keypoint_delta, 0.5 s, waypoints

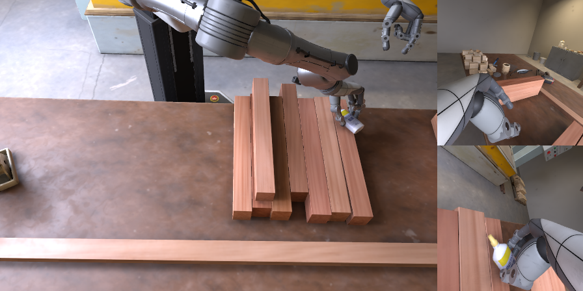R 388 820 656, 30 87 -40, 80 0 60, 31, tips 15 26 134, 25 73 135, 6 73 135, -11 44 68. L 481 633 751, -21 70 -68, -95 1 30, 17, tips 15 -27 134, 17 -74 136, 7 -47 80, -11 -44 72. Camera 899, 0 83 56, 100 0 0

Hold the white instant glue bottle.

R502466491506511529485505507t505541482i497476491m499478490r500501494 L501500500503500499494500502t500500500i499500499m500500500r500500500
